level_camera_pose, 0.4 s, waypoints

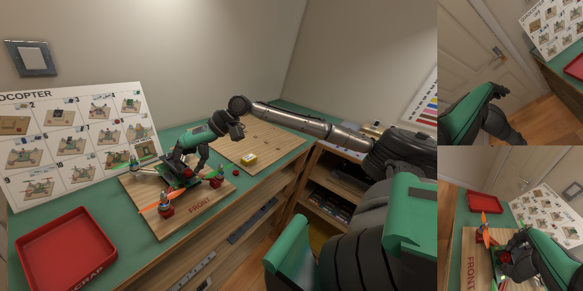R -50 329 399, -8 100 -2, -100 -8 -6, 26, tips 15 27 124, 23 67 125, 6 68 125, -10 43 56, -22 42 51. L -464 218 -37, -1 100 0, 71 1 -71, 96, tips 15 12 123, 21 -106 124, 4 -106 125, -13 -107 122, -28 -104 102. Base. Head -46 26. Camera 1303, 5 52 85, 99 -10 0
R488582350492600498400492494026t500500500i500500500m500500500r500500500l500500500 L384554241499600500571501429096t500500500i500500500m500500500r500500500l500500500 B500500500 E500500

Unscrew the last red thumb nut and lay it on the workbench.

R487582349494600504424493565029t500499500i500502500m500501500r500498508l501498506 E501500
